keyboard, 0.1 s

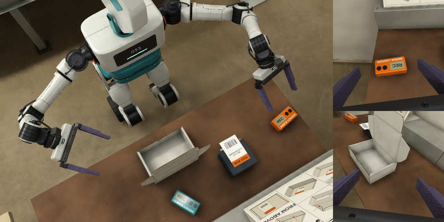R -303 1123 253, 80 57 -18, -22 0 -98, 128. L 407 1185 495, 45 71 -54, -77 0 -64, 128. Base. Camera 1330, -5 93 35, 100 5 0

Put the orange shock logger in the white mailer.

R> d10 s9 q2 x29 L> d2 f8 s3
